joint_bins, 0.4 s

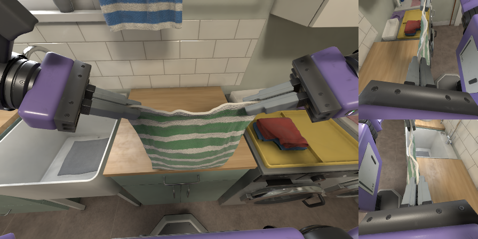R joints 155 85 77 129 -6 -82 163, 304 -152 406, 19 82 -54, 95 0 32, 7. L joints 108 68 126 131 113 76 -44, 303 73 406, 19 -82 -55, -94 1 -33, 6. Torso joints 706. Base. Head -3 48. Camera 128 -4 570, 67 -4 -74, -5 -100 0

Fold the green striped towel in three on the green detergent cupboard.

124 125 142 123 132 124 135 21 147 127 119 124 133 130 130 0 128 128 128 128 128 128
